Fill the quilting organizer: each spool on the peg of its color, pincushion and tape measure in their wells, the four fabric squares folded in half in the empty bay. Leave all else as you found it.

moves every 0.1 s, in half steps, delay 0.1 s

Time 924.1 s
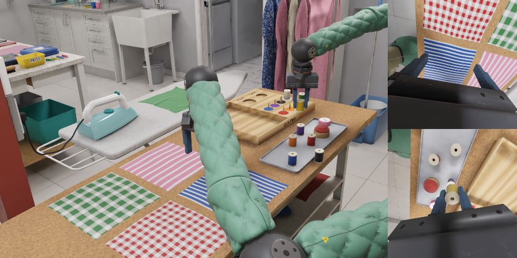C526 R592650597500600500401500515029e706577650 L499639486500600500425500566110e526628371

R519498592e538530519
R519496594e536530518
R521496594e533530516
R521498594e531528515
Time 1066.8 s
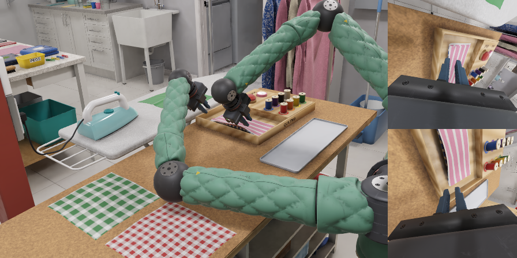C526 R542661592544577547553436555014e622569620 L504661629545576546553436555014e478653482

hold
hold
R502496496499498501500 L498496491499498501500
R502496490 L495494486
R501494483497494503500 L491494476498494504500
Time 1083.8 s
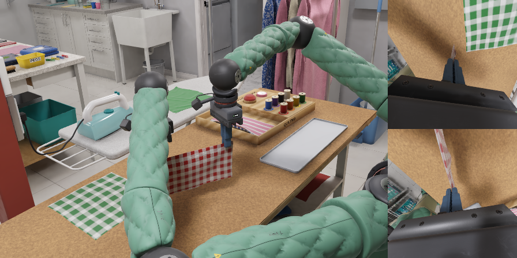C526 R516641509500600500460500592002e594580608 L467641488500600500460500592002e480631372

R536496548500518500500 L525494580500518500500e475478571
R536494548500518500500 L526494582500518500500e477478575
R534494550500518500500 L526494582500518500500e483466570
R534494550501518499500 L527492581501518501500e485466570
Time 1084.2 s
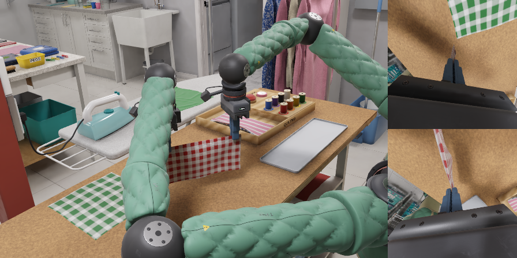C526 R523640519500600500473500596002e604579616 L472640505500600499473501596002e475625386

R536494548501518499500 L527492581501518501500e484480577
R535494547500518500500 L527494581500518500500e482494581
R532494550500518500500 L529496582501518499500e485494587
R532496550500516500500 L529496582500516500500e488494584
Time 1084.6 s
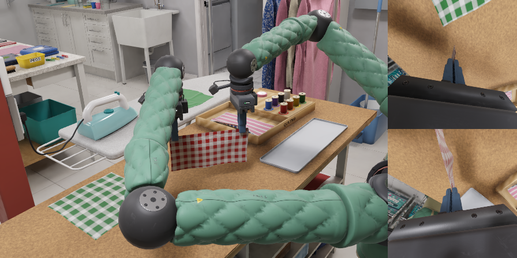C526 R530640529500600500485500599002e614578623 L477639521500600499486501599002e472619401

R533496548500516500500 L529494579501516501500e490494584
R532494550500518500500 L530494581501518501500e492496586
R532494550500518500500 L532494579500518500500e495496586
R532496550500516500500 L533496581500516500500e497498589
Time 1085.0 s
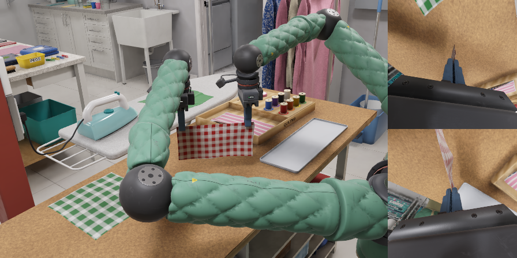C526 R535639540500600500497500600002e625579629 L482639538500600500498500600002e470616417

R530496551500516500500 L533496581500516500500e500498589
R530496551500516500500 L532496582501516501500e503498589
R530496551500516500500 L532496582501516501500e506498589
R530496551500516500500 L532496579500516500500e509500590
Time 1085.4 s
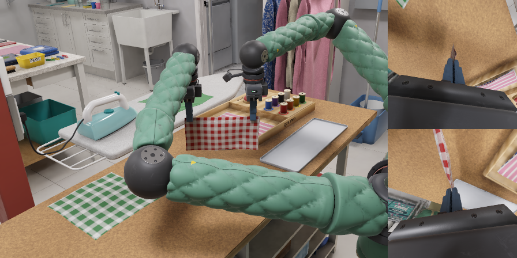C526 R541639550500600500509500600002e635580634 L489639555500600499509501600002e471614434

R529496552501516499500 L533496578500516500500e511500590
R529496552503516500500 L534496579500514500500e513504588
R529496552501514501500 L534498579501514501500e516504589
R527496551500514500500 L533498578501514501500e519502586
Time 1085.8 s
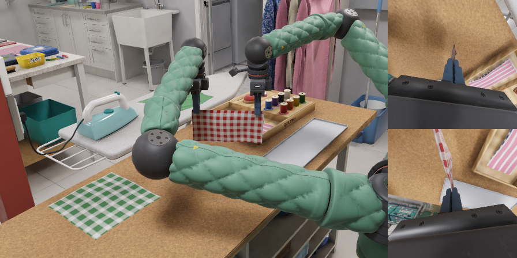C526 R547639561500600500520500598002e646581638 L495639571500600499520501598002e473613451

R527498551500516500500 L534498579501516501500e523500587
R526498552500516500500 L535496577501516499500e524502586
R526496552500514500500 L533496575501514499500e526504582
R526496552500514500500 L535498577500514500500e531504588
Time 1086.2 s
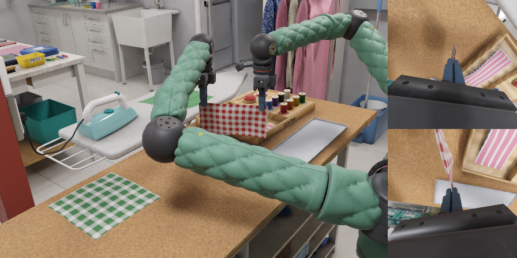C526 R552639572499600500530500595002e656584642 L502639588500600499531501595002e477612467

R525498551500514500500 L533498575501514501500e533504584
R525498551501514499500 L533498575501514501500e536506584
R523496552501514499500 L532498574501514501500e537506580
R522498551501512499500 L535498574500512500500e543504583
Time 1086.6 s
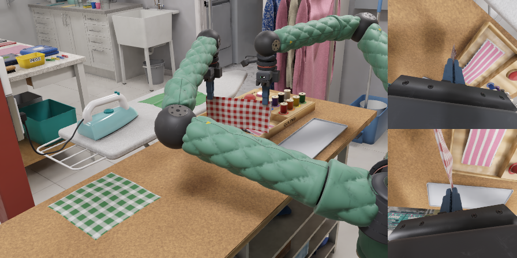C526 R557639583500600500540500592002e667587645 L508639604500600499540501592002e484611483

R523498552500514500500 L535498574501512499500
R525498551500514500500 L535498574503514500500
R523496552501514501500 L535498574501514501500
R523496552501512501500 L538496574501514501500e558502585
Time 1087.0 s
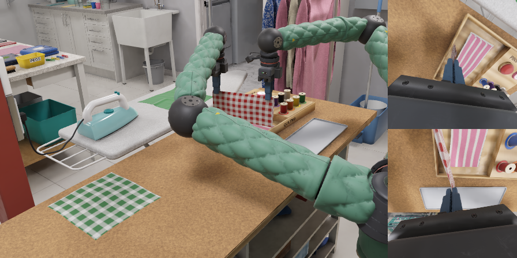C526 R562639595500600500549500587002e676591647 L515639620500600499548500588002e492611498

R522498553500514500500 L538496574501514501500e563502584
R522498553501514499500 L535496571501514501500e564504579
R520498552501514499500 L535498574500514500500e573508583
R522496553500512500500 L535498574501512499500e577508581
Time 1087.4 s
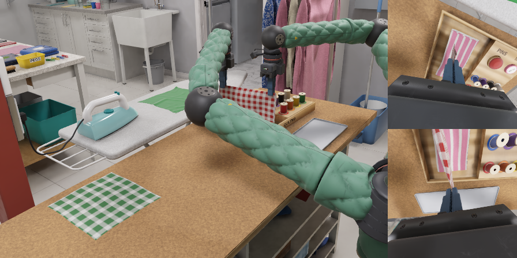C526 R566639606500600500557500582002e684595649 L523639636500600499557501582002e503610513

R522498553500514500500 L538498574503512500500
R520498552500514500500 L536498570501512501500
R519498548501512499500 L534498564501512501500
R516504542501510499500e520516504 L530506554501512501500
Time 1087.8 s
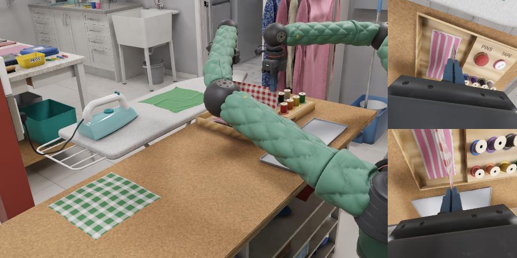C526 R570639616500600500564500577002e692599650 L529639650500600500563500577002e518610528

R513512532501508501500e517516504 L523512544501510501500
R508520517501506501500e510516505 L514520525
R503524506 L505524509
R500520497 L499522499501500499500
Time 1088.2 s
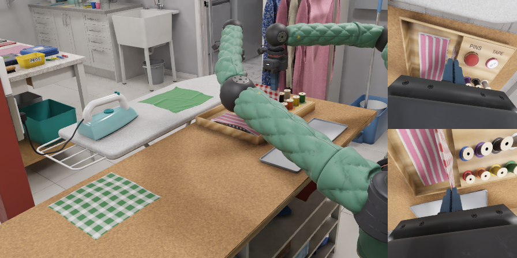C526 R573641625499600500569500573002e696601650 L535641661499600499569501573002e529611537

R499514496 L499514496
hold
hold
hold
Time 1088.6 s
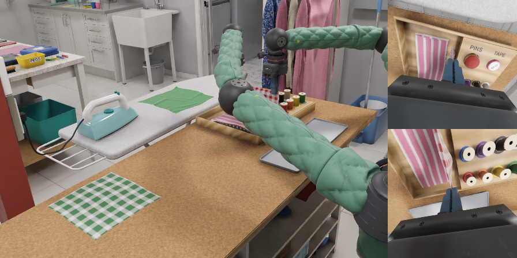C526 R573646625500600500569500572002e696602650 L535646662500600500569500572002e528614537

hold
hold
hold
R499496496 L499498496
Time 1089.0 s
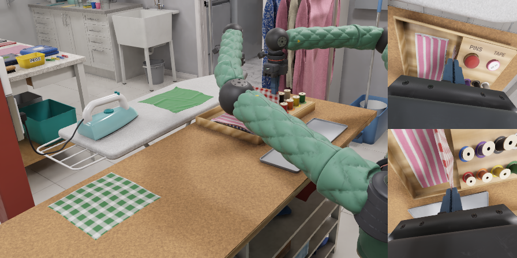C526 R573646625499600500569500572002e696602650 L535646662500600500569500572002e528614537

R497496494 L497498494
hold
L499496493
hold
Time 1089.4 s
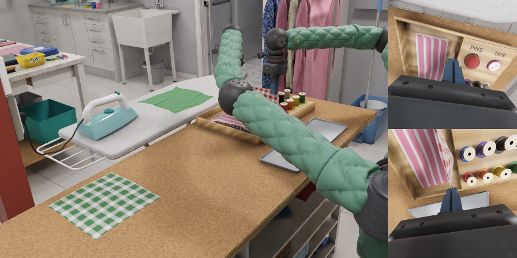C526 R573646625499600500569500572002e696602650 L535646662500600500569500572002e527614536

R500496497
hold
L500498497
hold
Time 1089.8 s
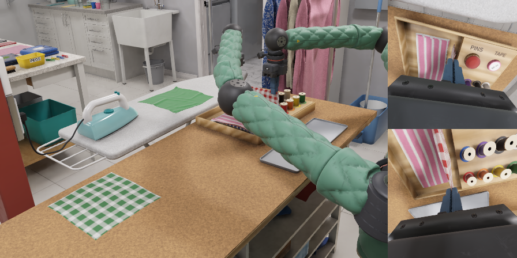C526 R573646625499600500569500572002e696602650 L535646661500600500569500572002e527614536

R499500496 L502500496
R499504496 L500504494
R496510493 L495510491
R492516488503500497500 L492514488503500497500
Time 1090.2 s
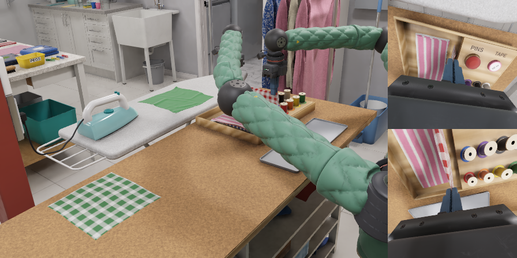C526 R573647625499600500569500572002e695602650 L534647661500600500569500572002e527614536

R488518484506500495500 L488516484506500495500e483520494
R484514479507500493500 L483514478507500493500
R481512476509500492500 L481512476509500492500
R481510476509500492500 L483512475509500492500
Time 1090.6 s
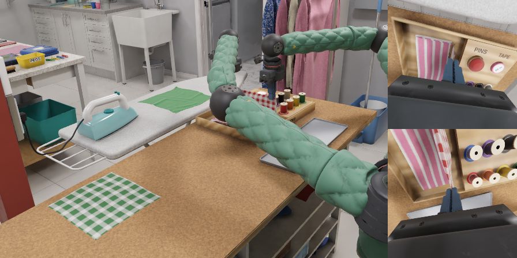C526 R570650622503600504569495572002e691602651 L531651658503600504569495572002e520617532

R483512478509500492500e452484498 L483512478510500491500
R484514479510500491500 L484514479510500491500
R484514479510500491500 L484514479510500491500
R485516481509500489500 L487516480509500489500
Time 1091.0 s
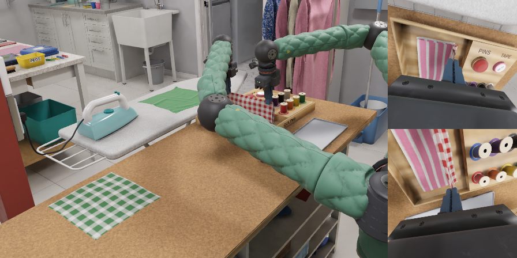C526 R566654618510599511568485571002e682597650 L528654654510599511568486572002e511621525

R487516482510500491500 L487516482509500489500
R487516482510500491500 L487516482512500489500
R487516480512500489500 L485516481512500489500
R485516481512500489500 L484516479512500489500
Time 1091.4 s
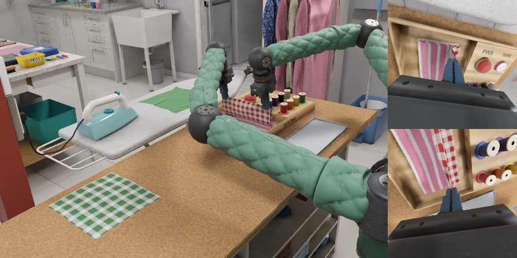C526 R563658615517597518567476570002e673595649 L525658651517597518567475570002e503627518

R485516481512500489500 L485516481512500489500e477534481
R487516482510500491500 L487518482510500491500
R487518482510500491500 L487516482512500489500
R487516482510500491500 L489516483510500488500
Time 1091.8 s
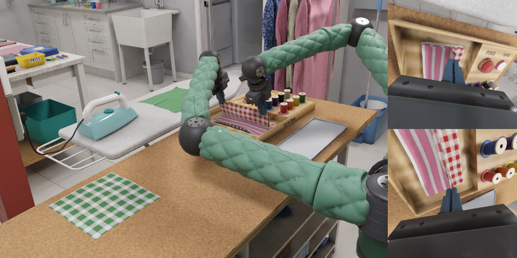C526 R560662612524594525565465568002e663592647 L522662648523594525565466568002e496633511

R487518482512500489500e440492487 L484516482510500488500
R485516481512500489500 L487516482510500491500
R485516481512500489500 L485518481510500491500
R487518482510500491500 L487516482512500489500
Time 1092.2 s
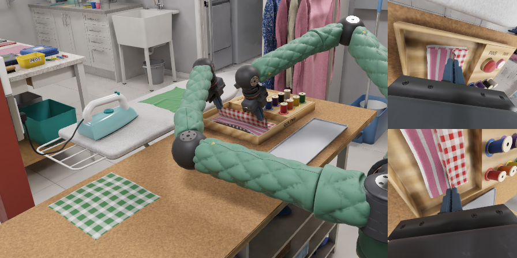C526 R557666608530590533562455565002e653589644 L519666645530590532562456565002e491641504

R485518484510500491500 L484518482512500489500
R484516482510500491500e437490476 L487516482512500489500
R485516481512500489500e435470464 L487516482512500489500
R488514481512500489500e435470462 L487516482512500489500
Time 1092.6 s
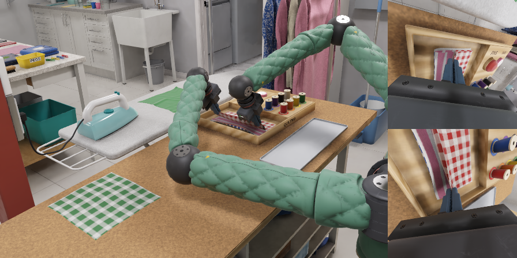C526 R554670606537584539558446561002e642588641 L516671642537584539558446561002e486649497

R487514482510500491500e439488472 L487516482510500491500
R488516484510500491500 L488516484509500492500
R491514487507500493500 L491512487507500493500
R493508490506500495500 L493508490506500495500
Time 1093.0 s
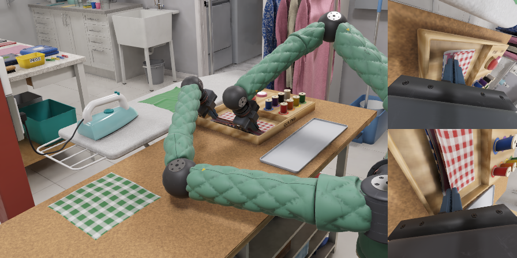C526 R551674602543578545554438557002e632582634 L513674639542579545554438557002e483657491

R496502493 L497502494504500496500
hold
hold
hold
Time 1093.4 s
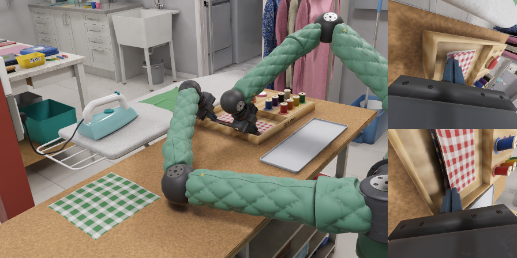C526 R550675602544577547553436555002e628583633 L512676638544577547553436556002e482660489

hold
hold
R501498499
L501496499
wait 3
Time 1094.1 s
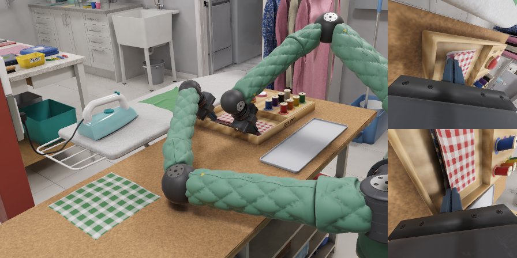C526 R551675602544577546553436556002e628583633 L512676638544577547553436556002e483660489

R502496496500500500512 L500496497500500500512
hold
hold
hold
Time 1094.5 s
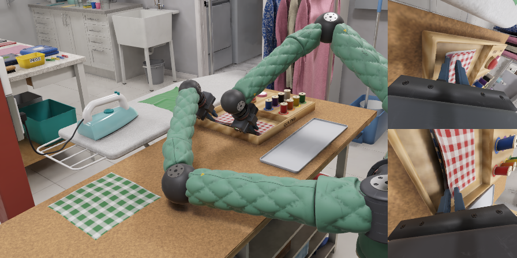C526 R551675602544577546553436556014e628583633 L512675638544577546553436556014e483660489

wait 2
R497494494 L497494494
R493490490 L493488490
R487482482 L487482482
R483476478 L483476478e495492491
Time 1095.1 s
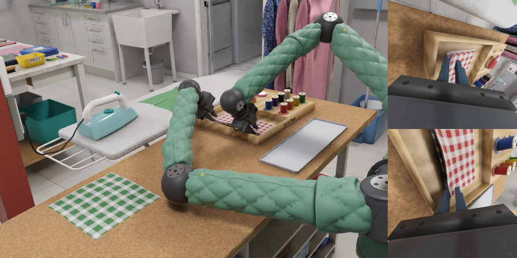C526 R550674601544577546553436556014e628582632 L511674637544577546553436556014e482660489

R480470478 L481470476
R481466479 L483464478
R484462479e475472469 L484462479
R484462479e475454455 L484462479
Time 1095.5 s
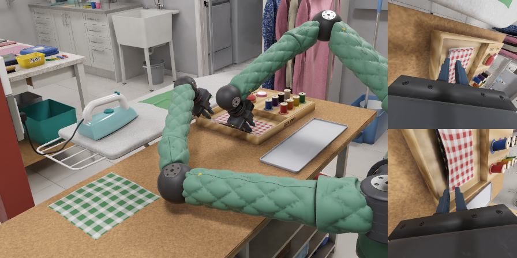C526 R546669597544577546553436556014e625580630 L508669633544577547553436556014e480657485

R484462479e478460461 L484462479
R485466481 L485466481
R491474487 L489472488
R496484493 L496484493
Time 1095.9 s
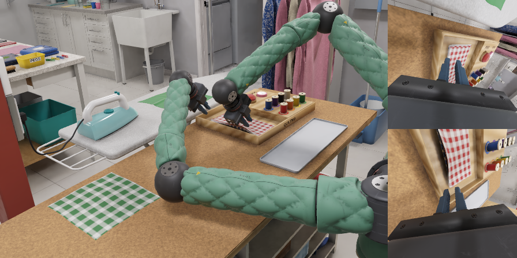C526 R543662593544577546553436555014e622571622 L504662629544577547553436556014e479653482

R499490496
hold
hold
hold
R499498496500498500500 L496496493499500501500
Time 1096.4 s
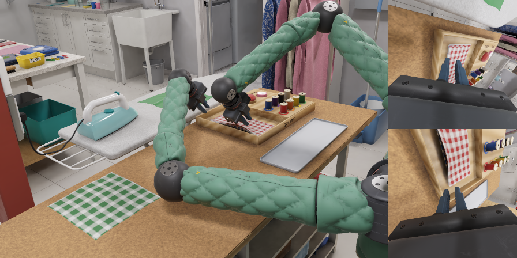C526 R542661592544577546553436556014e622570621 L504661629544577547553436556014e478653482

R496498493499496501500 L491494487497498503500
R492496488497494503500 L483492478497494503500
R489494485496490504500 L476492471496490504500
R483492481494486505500 L468492462494486505500e487484471
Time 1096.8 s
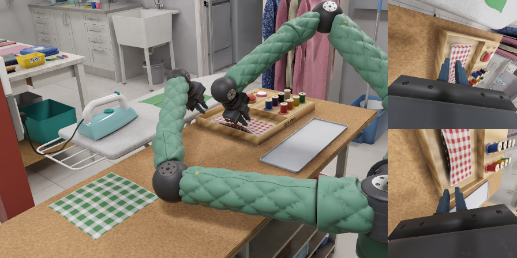C526 R541660591542578547552438558014e622570621 L501660626542578546552438558014e478652480

R480492478493484507526 L461490454493484507526
R474490472491480508500 L452488444491480508500
R470488470488478508500 L448488437488478508500
R466488469487476506500 L441488429487476509500
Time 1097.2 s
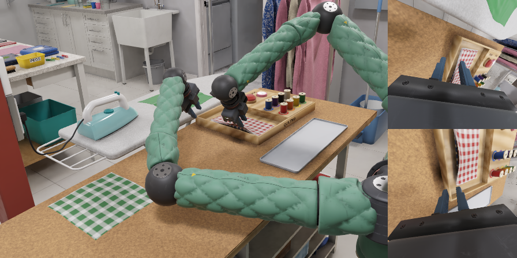C526 R536659587532582547547443568030e621571621 L492659616532583546547444568040e474648471

R466488469487476506500 L443488428485474508500e486478446
R465490467485474508500 L441488426485474508500e487474447
R463490469485474508500 L444486427487474506500e488474446
R462490470487474506500 L444490427487476506500
